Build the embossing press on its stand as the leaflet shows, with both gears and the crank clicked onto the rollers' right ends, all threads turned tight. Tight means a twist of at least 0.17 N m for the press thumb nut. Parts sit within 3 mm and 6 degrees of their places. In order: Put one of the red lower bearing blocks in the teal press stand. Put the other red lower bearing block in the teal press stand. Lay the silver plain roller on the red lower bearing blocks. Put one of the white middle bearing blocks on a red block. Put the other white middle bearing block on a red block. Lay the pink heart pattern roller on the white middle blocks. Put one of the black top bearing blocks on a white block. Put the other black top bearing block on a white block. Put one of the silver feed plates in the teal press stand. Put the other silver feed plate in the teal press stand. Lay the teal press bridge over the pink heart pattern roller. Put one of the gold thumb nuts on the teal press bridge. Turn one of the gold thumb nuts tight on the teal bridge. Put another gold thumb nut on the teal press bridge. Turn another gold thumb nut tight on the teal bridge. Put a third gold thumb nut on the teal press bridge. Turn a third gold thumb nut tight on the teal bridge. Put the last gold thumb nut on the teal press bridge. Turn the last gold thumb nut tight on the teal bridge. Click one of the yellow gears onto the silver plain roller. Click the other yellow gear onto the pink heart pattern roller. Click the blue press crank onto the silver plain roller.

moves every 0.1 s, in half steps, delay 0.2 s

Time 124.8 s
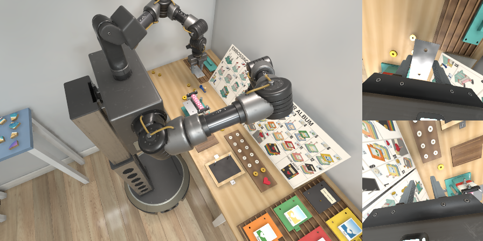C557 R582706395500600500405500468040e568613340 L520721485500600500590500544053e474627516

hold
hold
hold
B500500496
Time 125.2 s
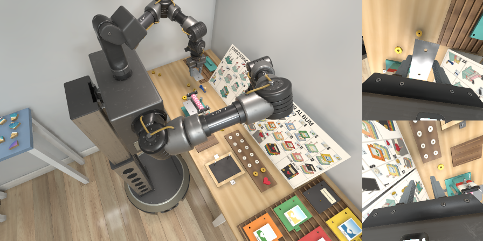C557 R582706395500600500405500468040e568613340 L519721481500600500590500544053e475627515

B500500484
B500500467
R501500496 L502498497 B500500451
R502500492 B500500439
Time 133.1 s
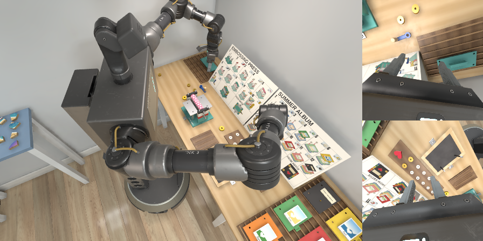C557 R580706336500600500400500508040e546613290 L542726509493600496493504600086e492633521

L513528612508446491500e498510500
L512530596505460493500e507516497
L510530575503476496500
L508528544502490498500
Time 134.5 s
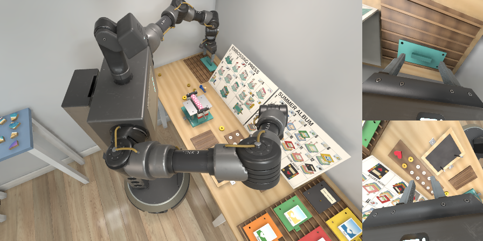C557 R580706336500600500400500508040e546613290 L545736539500600500451500587086e493639521

L513534507500508500500
L521546508500510500500
L515548507
L506542503
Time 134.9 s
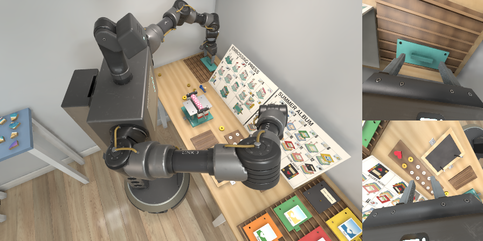C557 R580706336500600500400500508040e546613290 L548744540500600500456500590086e498643518

L500530500
L498518500
L500508498
L500502500
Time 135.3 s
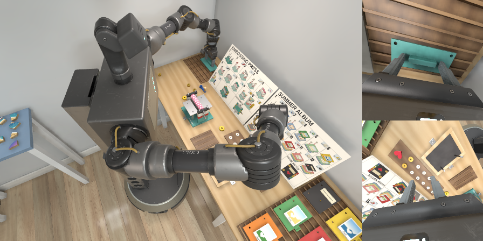C557 R580706336500600500400500508040e546613290 L548749541500600500456500590086e501648516

hold
L500498500500500500460
L498498500500500500460
L498500500500500500460
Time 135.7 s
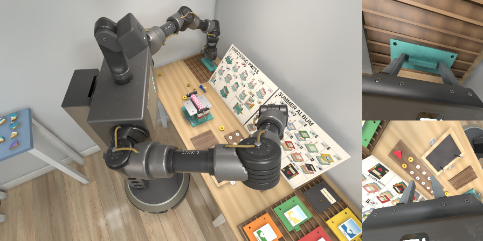C557 R580706336500600500400500508040e546613290 L548750541500600500456500590076e501648516

L500500500500500500460
L500500500500500500490
L500500500500500500490
L500500500500500500490
hold
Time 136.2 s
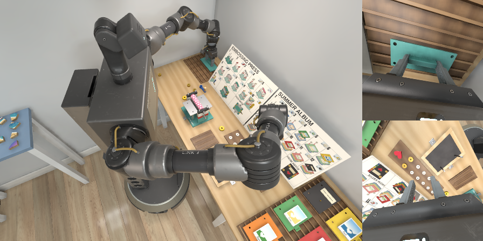C557 R580706336500600500400500508040e546613290 L548750541500600500456500590068e501648516

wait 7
R500500488500500500506 L498488502
R501502474 L495470505500502500500
R502508447 L487438506500506500500
R500514425 L478410500500512500500
R501526409 L473392470500522500500
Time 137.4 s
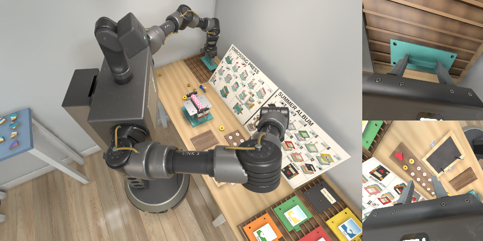C557 R581707331500600500400500508046e545613286 L547744542499600500458500591068e498645518

R501538411 L478394435498532500500
R501548429 L486410402498536500500
R501550453e497524473 L496428383500538500500e475464505
R502540478 L502446372500540502500e500472498
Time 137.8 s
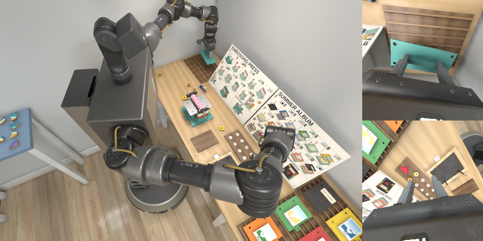C557 R581714314500600500400500508046e543618274 L543724531500600500476500597068e486634524

R501526492 L507456365498540502500e523474488
R500512498 L507466363498538502500e538474481
L510470359498540500500e550470473
L513474358500540500500e562468465
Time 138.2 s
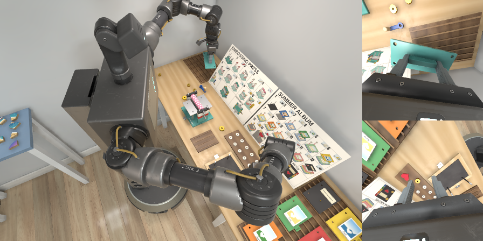C557 R581720311500600500400500508046e543621273 L544714501500600500507500600068e489629522

L513480358500538500500e575456449
L514484358498530502500e581456440
L514484358498522502500e584466432
L517486357498512502500e588478423
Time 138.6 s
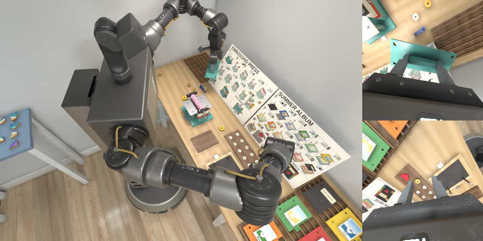C557 R581720311500600500400500508046e543621273 L547710473500600500530500595068e503621513

L517488355e590482411
L517492357e585484404
L518492361e578488399
L519492365e571488393
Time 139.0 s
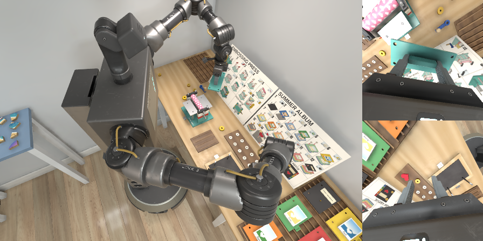C557 R581720311500600500400500508046e543621273 L551708448500600500534500594068e521616496

L520490373
R498500500 L518492393
L516492415
L512490447
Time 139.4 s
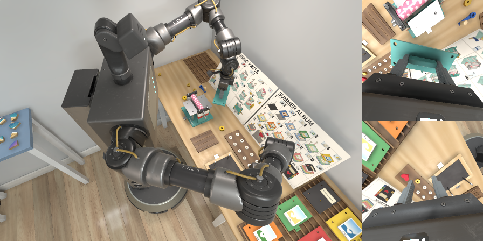C557 R581720311500600500400500508046e543621273 L555707422499600500534500594068e534615475

L509488473
hold
hold
hold
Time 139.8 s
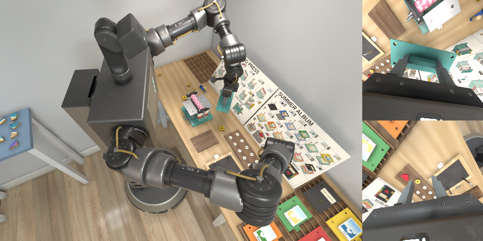C557 R581720311500600500400500508046e543621273 L557706415500600500534501594068e537614468

hold
B500500501
B500500509
B500500524
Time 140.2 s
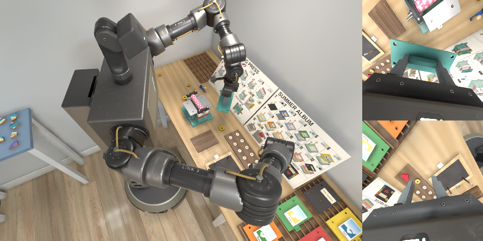C557 R581720311500600500400500508046e543621273 L557706415500600500534501594068e536614468

R499498504 B500500542
R500498508 L499498506 B500500557
B500500566
B500500571
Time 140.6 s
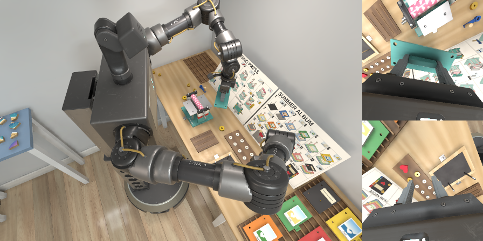C557 R586720327500600500400500498046e553621285 L552705427500600500524500597068e526614478

L497498501 B500500569
B500500562
B500500551
B500500535
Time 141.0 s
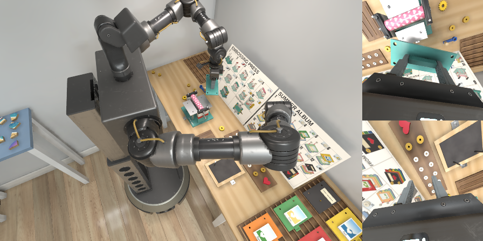C557 R592720358500600500402500478046e567621310 L538706450500600499504501600068e502614494

L500496496 B500500519
R500500496 L501496494 B494500507
R503500492 B480500508
L499496494 B465500515
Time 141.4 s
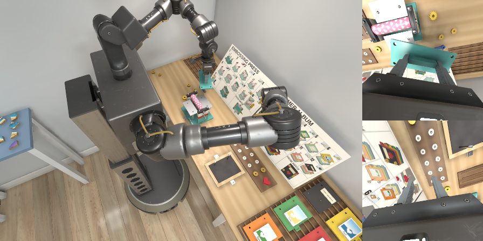C557 R592721368499600500404499471046e571621319 L531706456499600499497501600068e493614498

B457499520
B460499519
B471500513
hold
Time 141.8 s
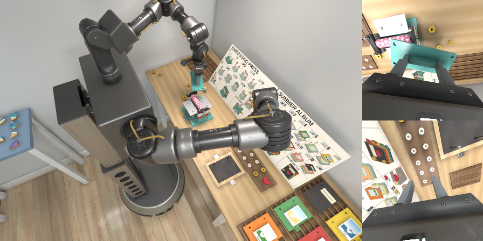C557 R575719369500600500406500466046e559621318 L509705453501600500492501600068e472614494

R518516503
hold
hold
hold
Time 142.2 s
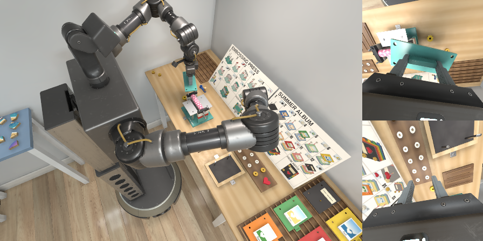C557 R576722369499600500406499466046e557621318 L511706453499600499491501600068e469614493

hold
hold
hold
hold
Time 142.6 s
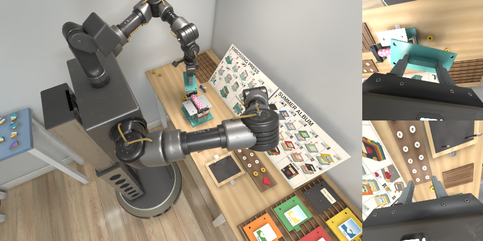C557 R574720369500600500406500466046e557621318 L509705453500600500491501600068e469614493

hold
L497496490500508500500
L499494480501518498500
L506496475501540498500
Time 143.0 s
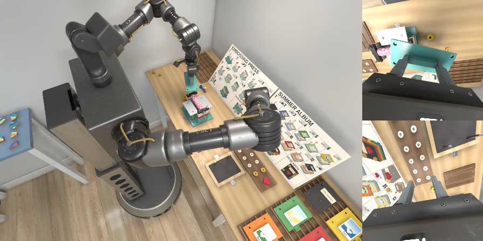C557 R575720369500600500406500466046e557621318 L510705452500600499495501600068e469614493

L510496475500560500500
L509496474499578502500
L507496473500588500500e516482474
L505496472500592497500e515484476
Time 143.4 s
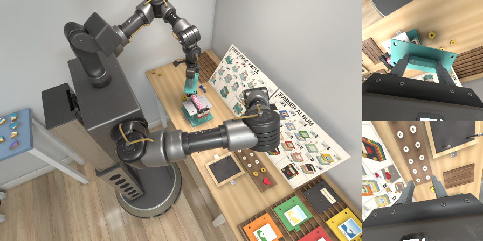C557 R575721369500600500406500466046e557621318 L512705448499600499532501595068e472613489

L505494472500594497500e514482473
L508494471500594500500e514482473
L510496473500592500500e515484472
L508498471500594500500e515486472
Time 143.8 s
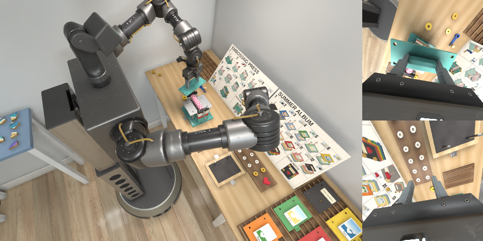C557 R575720369500600500406500466046e557621318 L513705442500600500583500555068e476610484

L507496473501594498500e514486473
L505496472500594497500e512486472
L505498472498592499500e512486472
L505500472500596500500e514488470
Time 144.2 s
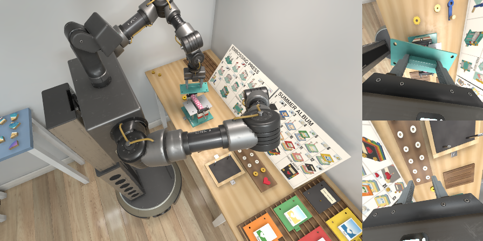C557 R575720369500600500406500466046e557621318 L515704436500600500600500492068e479607478

L507500473500594500500e514490470
L507502473500588500500e512488469
L507504476501582498500e511492474
L506512477500566497500e513500475
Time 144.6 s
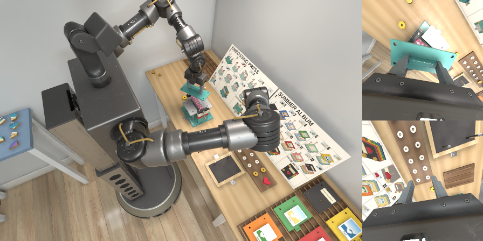C557 R575721369500600500406500466046e557621318 L516705431500600499574500433068e481605472

L504520483498548499500
L503522490500526500500
L500518497
L498512499
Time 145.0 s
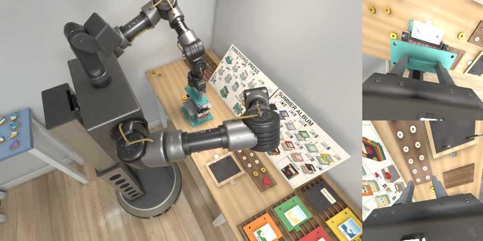C557 R575720369500600500406500466046e557621318 L517709427500600499545499411068e484606468

L497506500
L500502500
hold
hold
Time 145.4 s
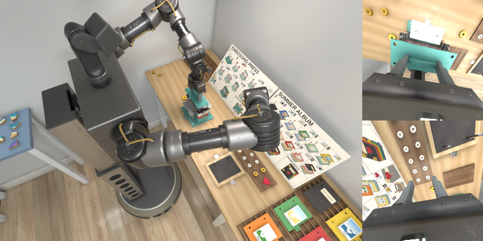C557 R575720369500600500406500466046e557621318 L517711427500600500545500410068e485607468

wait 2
L500502500
L503508502500502500500
L509516504
L514522505
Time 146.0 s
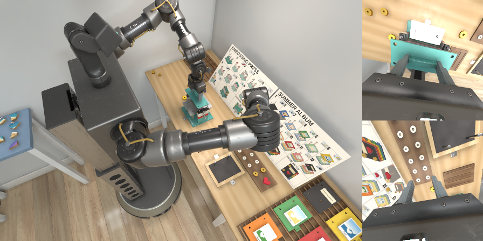C557 R575720369500600500406500466046e557621318 L518712427500600500544500410068e485608468

L510528503
L503532500
L498528499
L497522500
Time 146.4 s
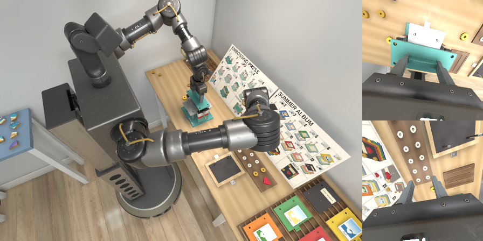C557 R575721369500600500406500466046e557621318 L520718428500600500544500410068e487613467

L499512502
L500508500
hold
hold
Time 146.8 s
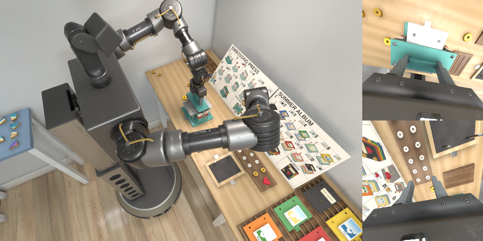C557 R575720369500600500406500466046e557621318 L520721428500600500544500410068e488616467

hold
L500502500500500500512
hold
hold
hold
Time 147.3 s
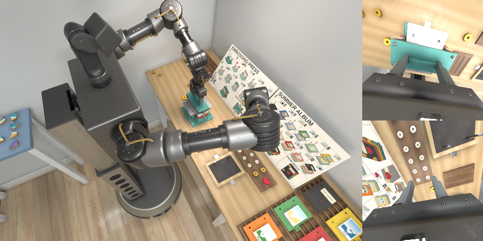C557 R575720369500600500406500466046e557621318 L520722428500600500544500410079e488616467

hold
hold
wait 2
L500484500
L499466502
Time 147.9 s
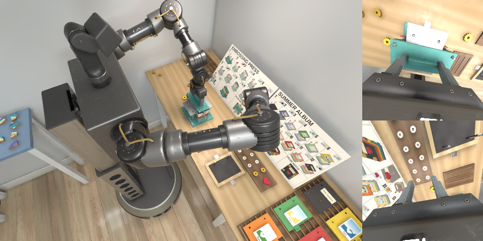C557 R575720369500600500406500466046e557621318 L520722428500600500544500410080e488616467

L498448516500496500500e481456513
L496442537499490502461e472454526
L497456574499472502500e460470553
L497482608500452500500e454494572
